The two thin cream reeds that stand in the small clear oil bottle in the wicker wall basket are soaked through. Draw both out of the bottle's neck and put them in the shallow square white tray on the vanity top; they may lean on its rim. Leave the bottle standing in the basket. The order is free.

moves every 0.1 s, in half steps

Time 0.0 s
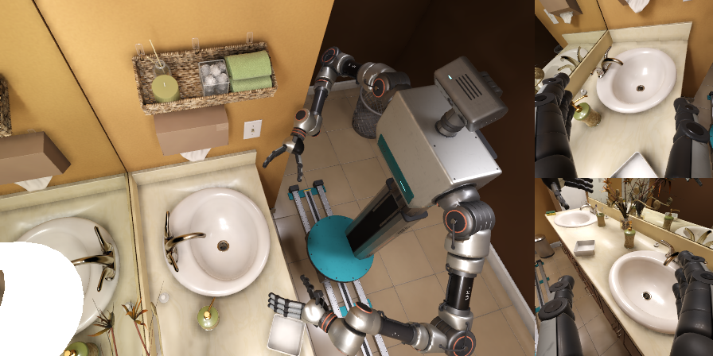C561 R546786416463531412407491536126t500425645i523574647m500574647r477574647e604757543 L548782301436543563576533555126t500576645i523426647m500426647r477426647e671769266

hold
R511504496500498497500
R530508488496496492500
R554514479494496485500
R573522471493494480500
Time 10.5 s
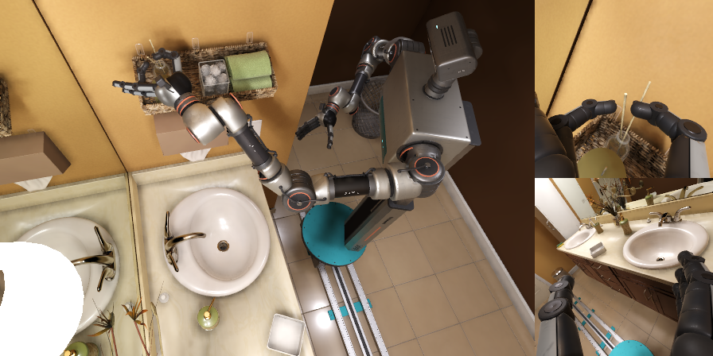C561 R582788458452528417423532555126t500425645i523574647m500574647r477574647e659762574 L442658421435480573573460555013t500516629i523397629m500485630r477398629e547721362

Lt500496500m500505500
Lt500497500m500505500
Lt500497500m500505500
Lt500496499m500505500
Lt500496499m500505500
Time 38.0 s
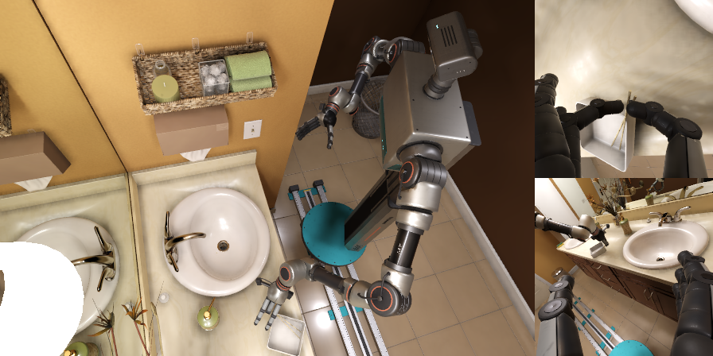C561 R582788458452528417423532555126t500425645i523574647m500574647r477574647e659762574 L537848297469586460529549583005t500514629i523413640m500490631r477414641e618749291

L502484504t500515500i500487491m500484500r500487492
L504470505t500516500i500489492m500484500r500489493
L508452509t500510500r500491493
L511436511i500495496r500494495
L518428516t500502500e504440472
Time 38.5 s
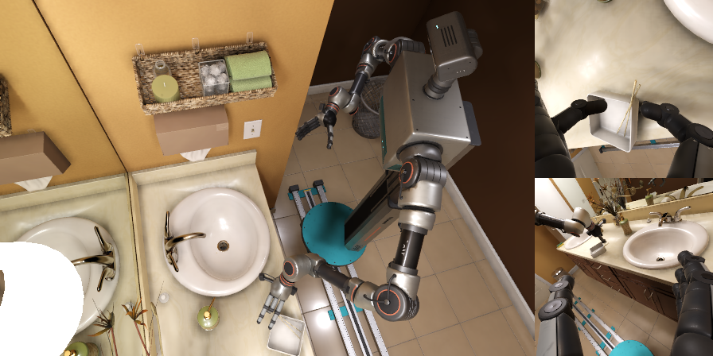C561 R582788458452528417423532555126t500425645i523574647m500574647r477574647e659762574 L539836299469586460528549583039t500529629i523399630m500473631r477399631e619742287

L527424521r500498498
L536424525
L542428527501500498500
L540436526
L536446522
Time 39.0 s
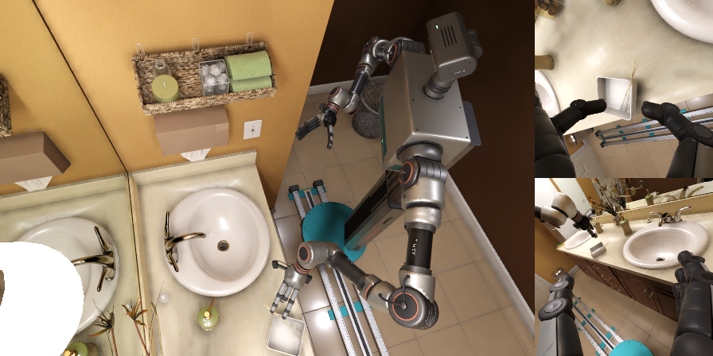C561 R582788458452528417423532555126t500425645i523574647m500574647r477574647e659762574 L549817306469586460528549583040t500530629i523398630m500472631r477398629e621724281

L525458517
L517472511
L509488505
hold
L500500500
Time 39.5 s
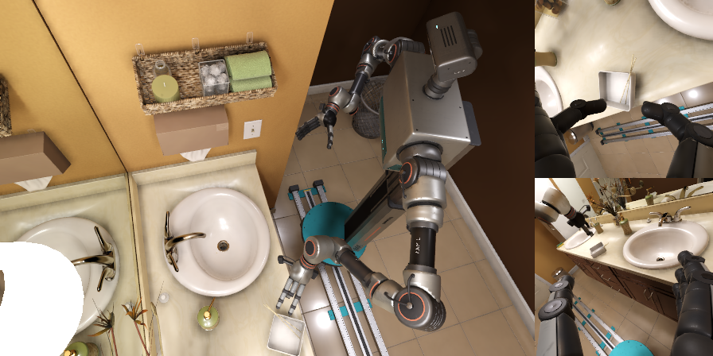C561 R582788458452528417423532555126t500425645i523574647m500574647r477574647e659762574 L553811308469586460528548583040t500530629i523398630m500472631r477398629e622718279

hold
hold
hold
hold
hold
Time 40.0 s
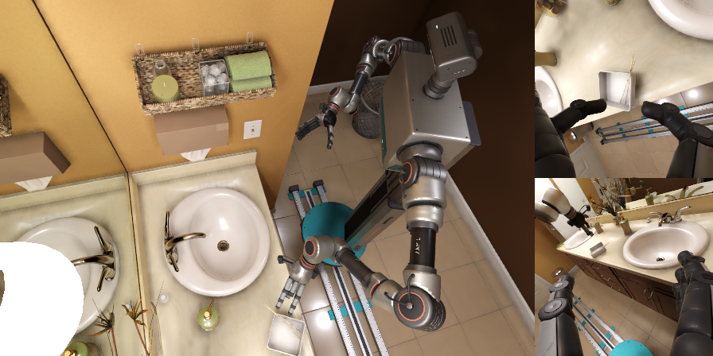C561 R582788458452528417423532555126t500425645i523574647m500574647r477574647e659762574 L553811308469586460529548583040t500530629i523398630m500472631r477398629e622718279

hold
hold
hold
hold
hold
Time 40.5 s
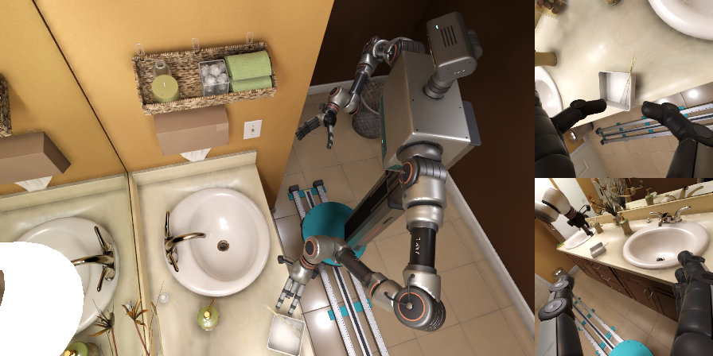C561 R582788458452528417423532555126t500425645i523574647m500574647r477574647e659762574 L552811308469586460529548583040t500530629i523398630m500472631r477398629e622718279

hold
hold
hold
hold
hold
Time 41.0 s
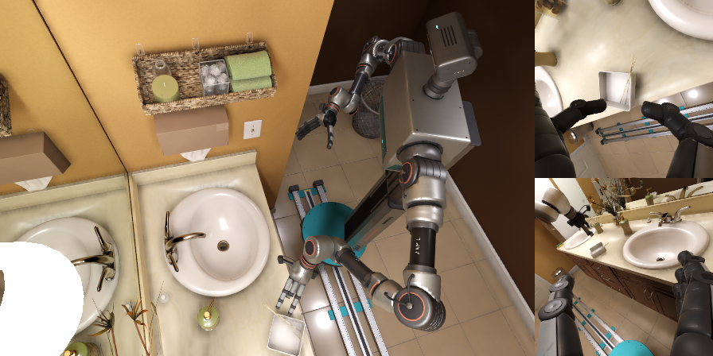C561 R582788458452528417423532555126t500425645i523574647m500574647r477574647e659762574 L552811308469586460529548583040t500530629i523398630m500472631r477398629e622718279

done
